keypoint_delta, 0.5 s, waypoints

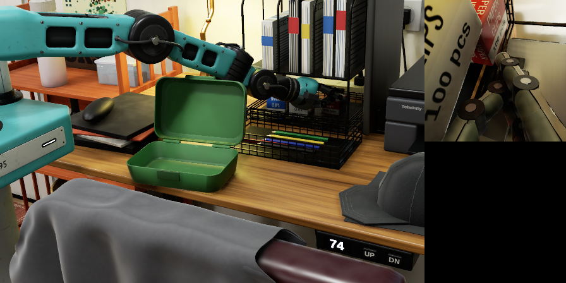R 275 490 1437, 85 36 37, 31 -93 20, 0, tips 0 15 118, 19 8 131, 0 26 133, -19 8 131. Camera 1283, -2 38 93, 100 5 0

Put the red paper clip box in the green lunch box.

R501498506492503513492504515t500510490i500499499m500491500r500500500
